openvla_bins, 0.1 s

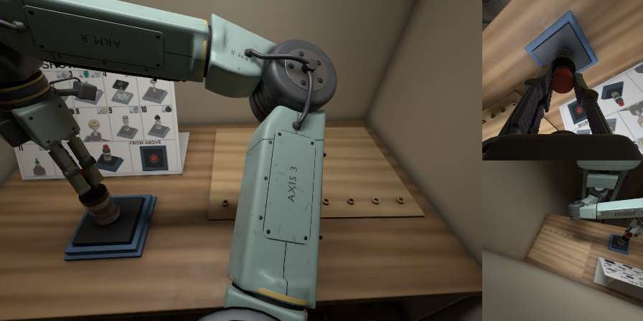R -279 24 401, 0 73 69, -84 -37 39, 30. Base. Head -3 43. Camera 465, 0 -73 -69

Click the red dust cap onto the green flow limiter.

128 131 131 128 128 128 45 128 128 128 128 128
